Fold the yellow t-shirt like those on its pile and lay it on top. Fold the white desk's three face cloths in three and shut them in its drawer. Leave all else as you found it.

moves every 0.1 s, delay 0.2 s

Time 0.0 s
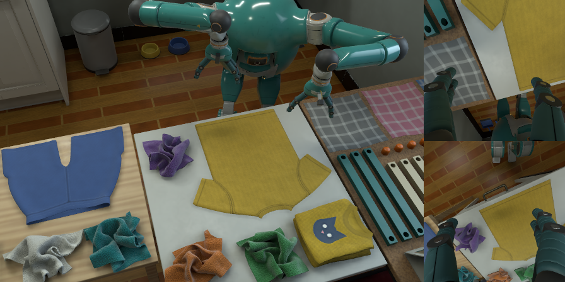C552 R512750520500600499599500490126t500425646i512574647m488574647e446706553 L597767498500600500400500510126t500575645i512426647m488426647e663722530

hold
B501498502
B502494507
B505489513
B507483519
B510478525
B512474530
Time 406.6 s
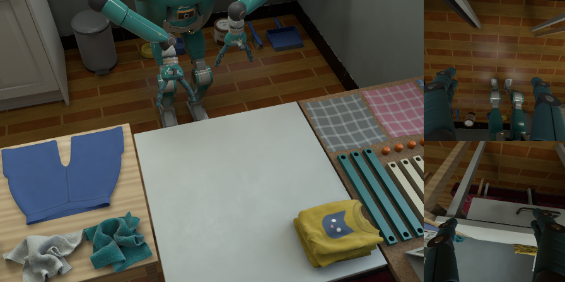C552 R472799540514574435591516538126t500425645i512574646m488574646e402712582 L533784584501600495404500473126t500575646i512426646m488426646e584711639

R498486507503496499500 L506494504
R498485508503496499500 L505493504499500500500
R498485508503496499500 L505493504499500500500
R498485508503496499500e484497507 L505493504499500500500
R498486508503495499500e483502506 L505493503499500500500
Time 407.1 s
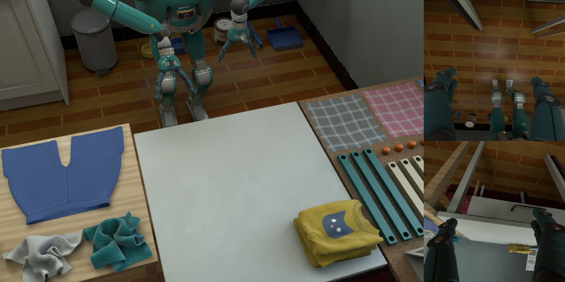C552 R470791544520577440589512545126t500425645i512574646m488574646e394709586 L536780587502600493404500473126t500575646i512426646m488426646e586710643

R498486507503495500500e484500507 L504493503499500499500
R498485507503495500500e487497508 L504494504499500499500
R498484507502495499500 L505493504
R498484507502496499500 L505492503499500500500
R498485507503496499500e486503506 L504493503499500500500
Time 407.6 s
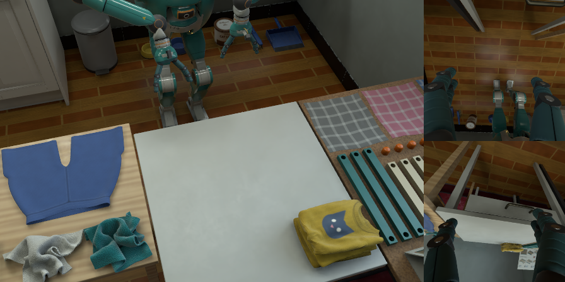C552 R469782548526580446584509553126t500425645i512574646m488574646e385708590 L539776589503600491404500473126t500575646i512426646m488426646e588709647

R498484506503495499500 L504493503499500500500
R497485506503495499500 L504493503499500500500
R499484506502496499500 L504493503499500499500
R499484506502496499500 L504493503499500499500
R498485505503495499500e490504505 L504493503499500500500
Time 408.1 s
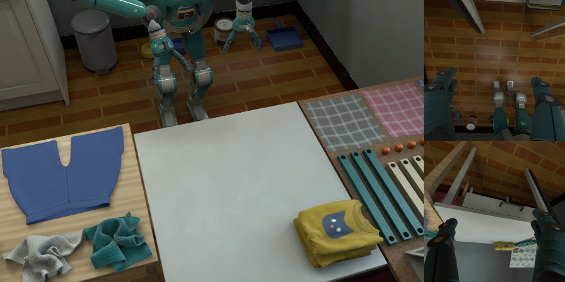C552 R468775552531582452580505560126t500425645i512574646m488574646e379708593 L541772590503599489404500473126t500575646i512426646m488426646e590708650

R498485504503496499500e492506503 L503494503499500500500
R499488504502497500500 L503494502
R499491503501497500500 L502496502
R500493502501498500500 L502497501499500500500
hold
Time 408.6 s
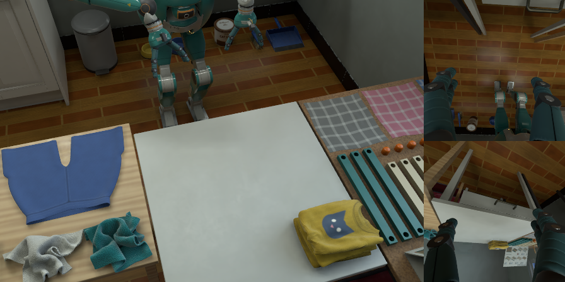C552 R467767554535584458575502566126t500425645i512574646m488574646e374709596 L542768592504599487404500473126t500575646i512426646m488426646e591707653

R500499500
hold
hold
hold
hold
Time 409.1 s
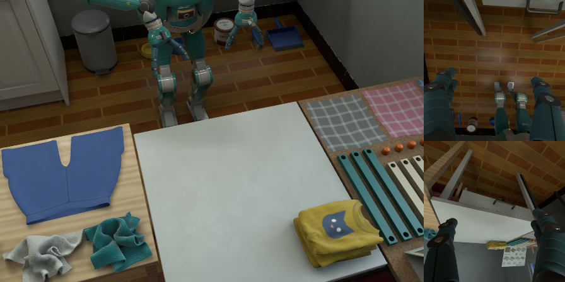C552 R467766555535584459575501566126t500425645i512574646m488574646e374709596 L543768592504599486404500473126t500575646i512426646m488426646e592707653

hold
hold
hold
hold
hold
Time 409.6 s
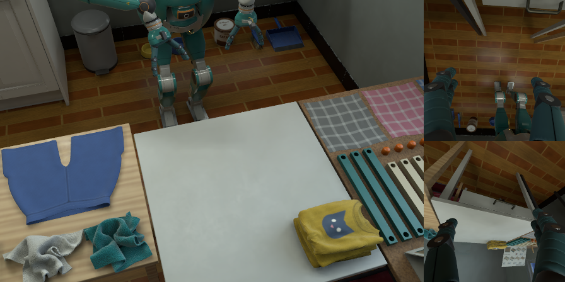C552 R467766555535584459575501566126t500425645i512574646m488574646e374709596 L543768592504599486404500473126t500575646i512426646m488426646e592707653

done
